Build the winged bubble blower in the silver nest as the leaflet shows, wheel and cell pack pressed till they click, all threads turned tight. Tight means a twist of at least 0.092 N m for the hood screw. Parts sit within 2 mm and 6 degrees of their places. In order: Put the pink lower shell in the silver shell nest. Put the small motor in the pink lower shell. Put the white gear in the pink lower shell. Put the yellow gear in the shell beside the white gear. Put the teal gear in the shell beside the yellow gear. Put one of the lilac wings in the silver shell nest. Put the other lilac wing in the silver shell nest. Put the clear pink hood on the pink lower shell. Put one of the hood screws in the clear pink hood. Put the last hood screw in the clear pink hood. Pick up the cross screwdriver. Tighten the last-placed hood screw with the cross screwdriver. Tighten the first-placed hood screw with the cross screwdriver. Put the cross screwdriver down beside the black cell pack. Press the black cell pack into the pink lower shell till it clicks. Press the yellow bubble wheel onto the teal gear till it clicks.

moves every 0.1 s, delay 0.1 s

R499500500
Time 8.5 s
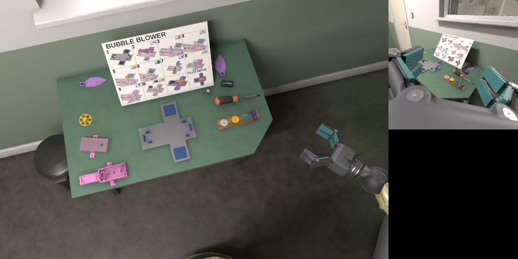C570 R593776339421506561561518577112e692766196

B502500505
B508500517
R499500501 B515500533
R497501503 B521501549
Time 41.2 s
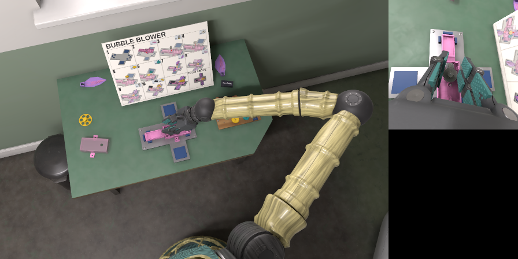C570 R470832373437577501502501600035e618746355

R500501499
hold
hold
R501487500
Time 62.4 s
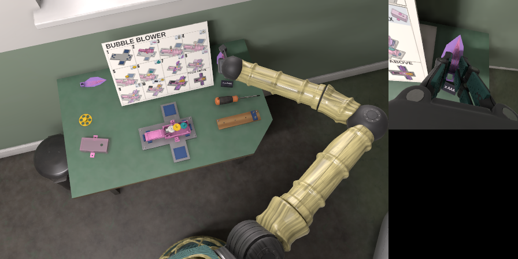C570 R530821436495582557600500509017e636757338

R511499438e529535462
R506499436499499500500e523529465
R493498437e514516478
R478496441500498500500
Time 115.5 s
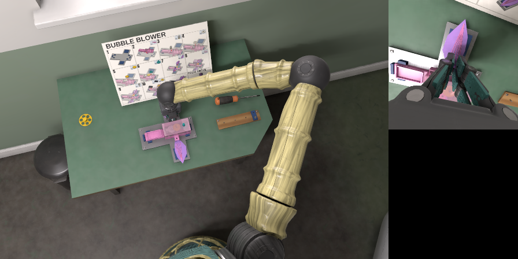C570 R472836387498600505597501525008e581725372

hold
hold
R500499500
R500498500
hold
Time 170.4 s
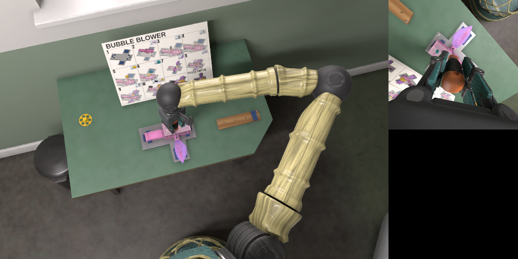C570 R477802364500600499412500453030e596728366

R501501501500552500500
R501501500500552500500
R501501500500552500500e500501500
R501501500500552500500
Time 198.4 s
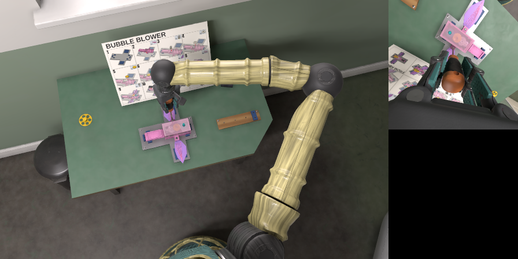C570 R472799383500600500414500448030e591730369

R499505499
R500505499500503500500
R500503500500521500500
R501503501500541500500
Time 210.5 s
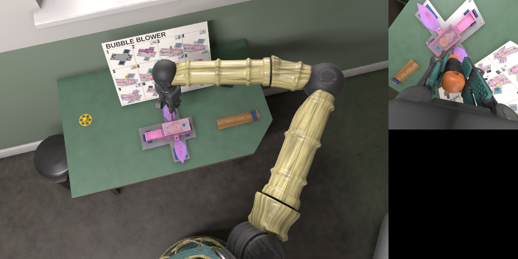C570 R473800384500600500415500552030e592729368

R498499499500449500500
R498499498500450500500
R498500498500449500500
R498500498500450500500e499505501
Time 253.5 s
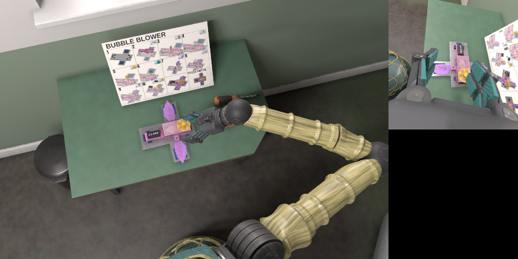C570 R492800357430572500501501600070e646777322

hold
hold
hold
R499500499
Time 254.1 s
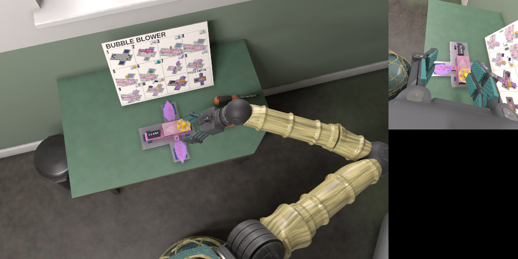C570 R492800357430572500501501600070e646776323

hold
hold
hold
hold
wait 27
done
